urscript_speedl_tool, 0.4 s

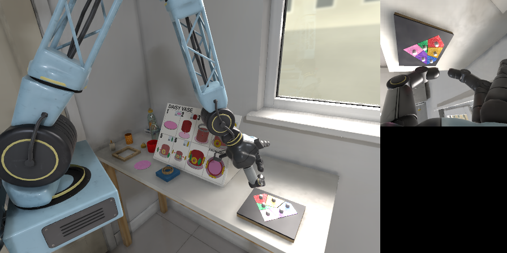R 216 439 594, 55 82 13, 24 -31 92, 17, tips 0 -21 157, 30 125 157, 0 19 160, -30 124 157. Camera 1326, -2 38 92, 100 6 0

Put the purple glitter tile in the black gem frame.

speedl(in_tool([0.003, 0.000, -0.002, 0.00, 0.00, 0.00]), a=5)
rq_move(226)
set_thumb([0.000, 0.000, 0.000])
set_index([0.000, 0.000, 0.000])
set_middle([0.000, 0.000, 0.000])
set_ring([0.000, 0.000, 0.000])
